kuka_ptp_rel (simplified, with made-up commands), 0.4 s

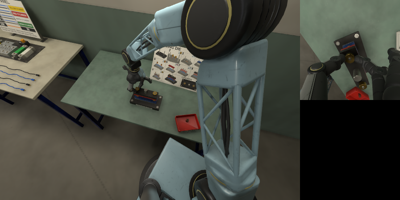R joints -50 34 15 103 -11 45 80, 374 578 142, -1 0 -100, 99 -17 -1, 22, tips 0 -24 175, 30 108 170, 0 21 177, -30 105 171. Torso joints 486. Camera -3 239 821, 43 27 -86, 53 -85 0

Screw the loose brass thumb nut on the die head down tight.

PTP_REL {A1 -3.78, A2 -0.50, A3 -5.29, A4 0.27, A5 4.32, A6 -0.87, A7 17.66}
GRIP(23.5)
SET_thumb({thumb_x 0.0, thumb_y -21.1, thumb_z 8.0})
SET_middle({middle_x 0.0, middle_y 30.3, middle_z 12.2})
SET_ring({ring_x 0.0, ring_y 6.2, ring_z -4.2})
